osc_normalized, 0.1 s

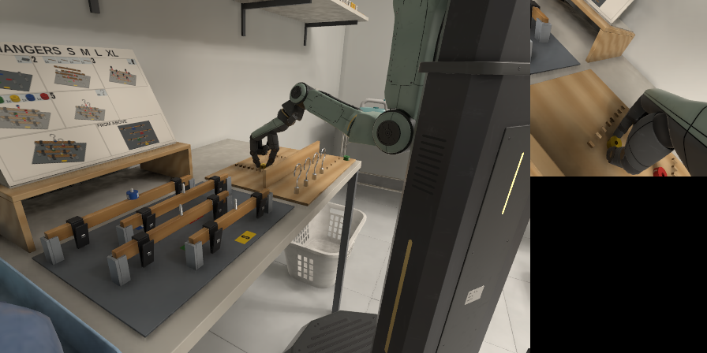R 462 172 29, 1 0 -100, 65 76 0, 6, tips 19 38 149, 21 74 151, 8 52 88, -13 48 77. Base. Camera -429 551 346, 86 -37 -36, -39 -92 2

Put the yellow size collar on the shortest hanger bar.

[0.002, -0.002, 0.008, 0.000, 0.000, 0.000, 1.00, 0.000, 0.000, 0.000, 0.000, 0.000, 0.000, 0.000, 0.005, -0.012, 0.000, 0.000, -0.013, 0.000, 0.000, 0.000]
